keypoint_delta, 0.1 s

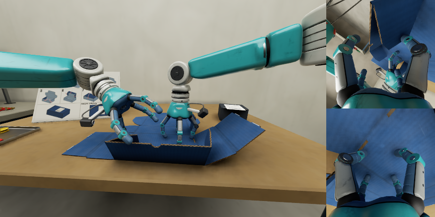R 55 192 358, -1 100 0, -100 -1 8, 79, tips 0 -46 123, 47 0 123, 0 47 123, -46 0 123. L -49 114 259, 73 62 -29, -57 79 24, 112, tips 0 62 123, 62 0 124, 0 -63 123, -62 0 123. Base. Head 0 14. Camera 207, 0 25 97, 100 0 0

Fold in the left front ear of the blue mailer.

R501512500505500499496501499t500500500i498500501m500501500r494500501 L504502496500497493492504487t500500500i500500500m500500500r500500500 B500500500
